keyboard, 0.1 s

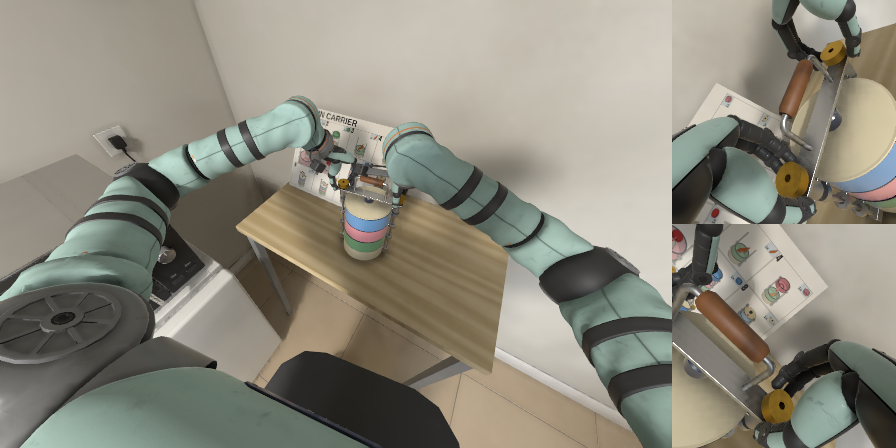R 144 363 395, 1 100 1, 46 -1 89, 31, tips 12 17 104, 20 61 105, 6 61 105. L 14 365 455, 0 100 0, -86 0 -51, 31, tips 14 -17 104, 20 -62 106, 5 -61 105. Base. Head 20 47. Camera 592, -1 76 66, 100 1 0

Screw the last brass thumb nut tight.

R> r2 q2 x1 L> r2 q2 x1
